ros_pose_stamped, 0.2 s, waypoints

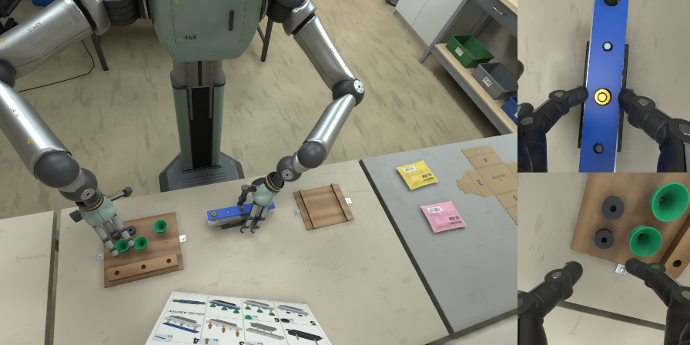R 515 -367 113, 0 1 -100, 91 41 0, 40, tips 0 -29 145, 23 103 129, 0 28 146, -23 102 129. L 538 40 84, 5 -53 -85, -100 -2 -5, 26, tips 0 22 144, 23 -78 145, 0 -21 146, -23 -77 145. Base. Camera 910 -149 972, -47 27 -84, 27 95 15
right_pose: {position: {x: 0.5149, y: -0.3669, z: 0.1126}, orientation: {x: -0.545, y: -0.838, z: -0.003, w: 0.001}}
right_gripper: {position: 0.0397}
right_thumb: {thumb_x: 0.0000, thumb_y: -0.0294, thumb_z: 0.1447}
right_index: {index_x: 0.0230, index_y: 0.1030, index_z: 0.1287}
right_middle: {middle_x: 0.0000, middle_y: 0.0281, middle_z: 0.1464}
right_ring: {ring_x: -0.0230, ring_y: 0.1024, ring_z: 0.1293}
left_pose: {position: {x: 0.5379, y: 0.0395, z: 0.0838}, orientation: {x: 0.682, y: -0.677, z: 0.213, w: 0.177}}
left_gripper: {position: 0.0256}
left_thumb: {thumb_x: 0.0000, thumb_y: 0.0219, thumb_z: 0.1437}
left_index: {index_x: 0.0230, index_y: -0.0780, index_z: 0.1448}
left_middle: {middle_x: 0.0000, middle_y: -0.0214, middle_z: 0.1462}
left_ring: {ring_x: -0.0230, ring_y: -0.0773, ring_z: 0.1452}
base: {forward: 0.0000, left: 0.0000, turn_left: 0.000}

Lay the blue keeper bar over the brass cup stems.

right_pose: {position: {x: 0.5150, y: -0.3671, z: 0.1128}, orientation: {x: -0.545, y: -0.838, z: -0.003, w: 0.001}}
right_gripper: {position: 0.0396}
right_thumb: {thumb_x: 0.0000, thumb_y: -0.0301, thumb_z: 0.1447}
right_middle: {middle_x: 0.0000, middle_y: 0.0276, middle_z: 0.1464}
right_ring: {ring_x: -0.0230, ring_y: 0.1023, ring_z: 0.1294}
left_pose: {position: {x: 0.5381, y: 0.0394, z: 0.0738}, orientation: {x: 0.682, y: -0.677, z: 0.213, w: 0.177}}
left_gripper: {position: 0.0118}
left_thumb: {thumb_x: 0.0000, thumb_y: 0.0019, thumb_z: 0.1355}
left_index: {index_x: 0.0230, index_y: -0.0776, index_z: 0.1449}
left_middle: {middle_x: 0.0000, middle_y: 0.0095, middle_z: 0.1322}
left_ring: {ring_x: -0.0230, ring_y: -0.0780, ring_z: 0.1453}
base: {forward: -0.0004, left: 0.0006, turn_left: 0.000}
